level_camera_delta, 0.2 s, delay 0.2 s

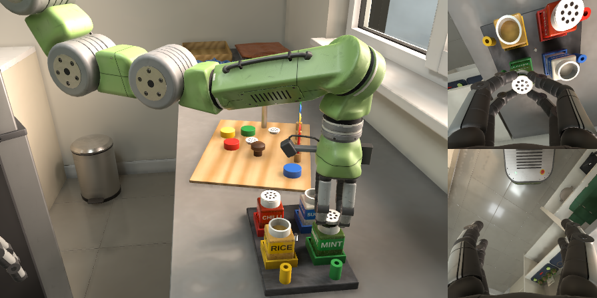R -351 371 340, 0 100 0, 77 0 64, 126, tips 18 -74 147, 18 74 147, -18 74 147, -18 -74 147. L 175 399 527, 0 100 0, 18 0 98, 15, tips 19 15 146, 18 -16 146, -18 -17 146, -18 17 146. Base. Camera 508, -1 46 89, 100 2 0

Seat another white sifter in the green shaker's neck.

R500500500500500500500 L500509501500500500485t500497499i500504499m500506498r500495498 B500500500
